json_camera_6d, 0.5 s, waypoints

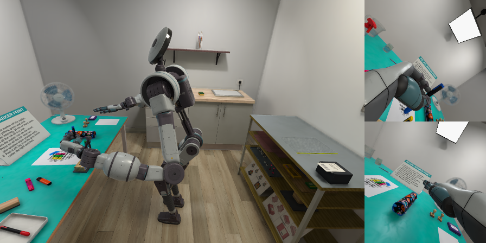R -670 -26 1582, -48 84 26, -86 -39 -34, 36, tips 73 128 92, 38 178 119, 6 189 126. L -655 93 1059, -31 -38 87, 95 -5 32, 7, tips 22 -42 154, 33 -70 155, 9 -69 155. Base. Camera 810, 5 -91 -42
{"right": {"position": [-0.670, -0.026, 1.582], "rotation": [0.179, 0.384, -0.906, -0.857, -0.391, -0.336], "gripper": 0.036, "thumb": [0.073, 0.128, 0.092], "index": [0.038, 0.178, 0.119], "middle": [0.006, 0.189, 0.126]}, "left": {"position": [-0.655, 0.093, 1.059], "rotation": [0.072, -0.925, -0.373, 0.947, -0.054, 0.316], "gripper": 0.007, "thumb": [0.022, -0.042, 0.154], "index": [0.033, -0.070, 0.155], "middle": [0.009, -0.069, 0.155]}, "base": [0.000, 0.000, 0.000]}

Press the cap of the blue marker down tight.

{"right": {"position": [-0.678, 0.053, 1.452], "rotation": [0.306, 0.375, -0.875, -0.830, -0.345, -0.437], "gripper": 0.036, "thumb": [0.073, 0.128, 0.092], "index": [0.038, 0.178, 0.119], "middle": [0.006, 0.189, 0.126]}, "left": {"position": [-0.661, 0.186, 1.097], "rotation": [0.045, -0.909, -0.414, 0.940, -0.101, 0.325], "gripper": 0.000, "thumb": [0.022, -0.053, 0.151], "index": [0.033, -0.066, 0.153], "middle": [0.009, -0.062, 0.152]}, "base": [0.000, 0.000, 0.000]}
